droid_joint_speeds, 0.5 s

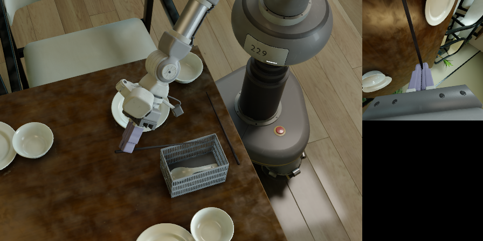R joints 21 46 9 80 30 6 -3, 756 -176 220, 75 -7 -66, 48 74 47, 5. Torso joints 107. Camera 1386 217 1563, -48 -19 -85, -43 90 4

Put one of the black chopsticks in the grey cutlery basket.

[0.27, 0.04, 0.47, 0.38, -0.20, -0.66, -0.16, 1.00, 0.000]
